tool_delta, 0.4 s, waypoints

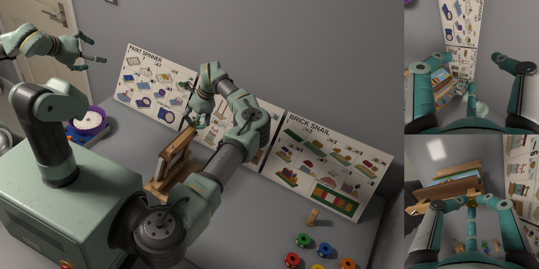R 30 831 913, -18 98 10, 96 15 24, 18, tips 0 -16 146, 15 9 146, -14 9 147. L -334 627 1000, 50 57 65, -19 -66 73, 82, tips 0 49 147, 42 -24 147, -42 -24 147. Camera 1129, 5 70 71, 100 -7 0

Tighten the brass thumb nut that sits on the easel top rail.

R500500500500500620485t500513493i484491491m516490491 L500500500500500500499t500501500i500500500m500500500
